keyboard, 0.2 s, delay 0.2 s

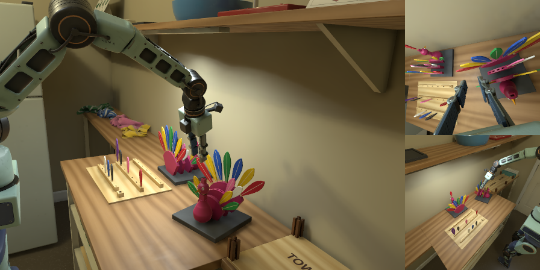R -2 362 1043, 9 89 45, 66 29 -69, 33. Base. Camera 1436, 1 27 96, 100 -3 0

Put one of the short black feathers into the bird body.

> a34 f6 w33 k1 e1 l1
